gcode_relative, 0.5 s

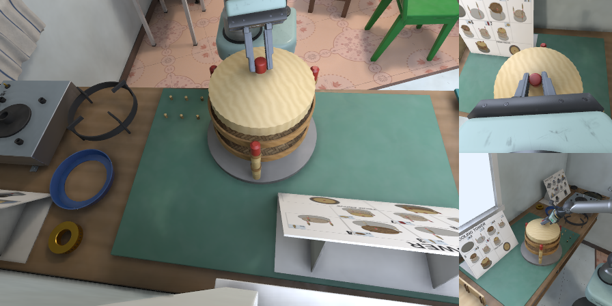R 556 102 289, 68 14 -72, 20 -98 0, 25. Camera 954 124 668, -45 -15 -88, -11 99 -11

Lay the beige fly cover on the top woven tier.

G91 G1 X0.9 Y-0.3 Z-28.8 A0.0 B0.0 C0.0 S1.5
